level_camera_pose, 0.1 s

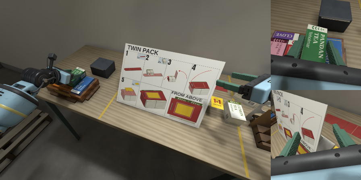R 335 292 336, -44 37 82, 88 0 48, 79. L -335 423 536, 24 53 81, 92 15 -37, 54. Base. Head 0 46. Camera 528, 0 72 70, 100 0 0
R584573334456537582588500548079 L416606384524553581592515463054 B500500500 E500500

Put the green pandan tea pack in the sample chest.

L417606382524553581592515463052 E499500
